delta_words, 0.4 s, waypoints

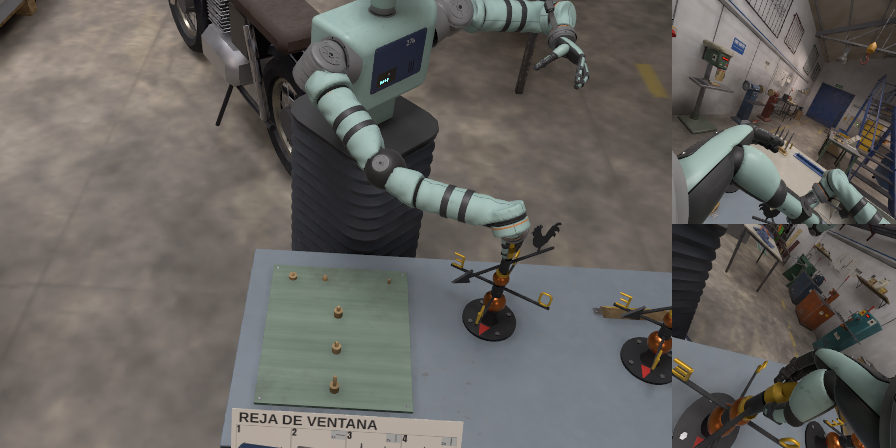R 443 1122 1124, 0 100 1, 66 -1 75, 23, tips 13 21 105, 20 57 105, 6 56 106. L 531 803 1371, -61 31 -73, -76 3 65, 81, tips 13 10 103, 18 -89 104, 3 -89 105. Base. Camera 2124, 3 68 73, 100 -4 0

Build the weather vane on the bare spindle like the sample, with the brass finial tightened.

R near 1 tipnear 1 cw 26 close 19t503525490i498490497m499489495 L left 1 tipaway 0 B500500500
